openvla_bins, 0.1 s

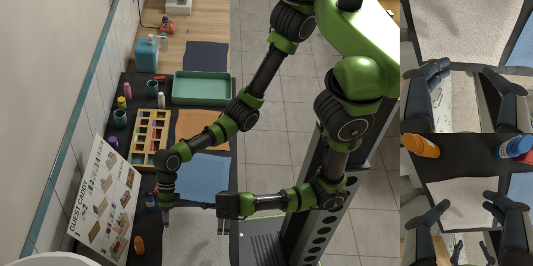R -116 295 1460, -2 67 74, 4 -74 67, 60, tips 0 -39 145, 12 38 147, -12 38 147. L 84 324 1480, -2 67 74, 4 -74 67, 59, tips 0 39 145, 12 -38 147, -12 -38 147. Base. Camera 1416, 2 -67 -74

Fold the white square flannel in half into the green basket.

129 131 130 128 128 128 117 128 128 128 128 128 128 128 128 128 128 131 130 128 128 128 121 128 128 128 128 128 128 128 128 128 128 128 128
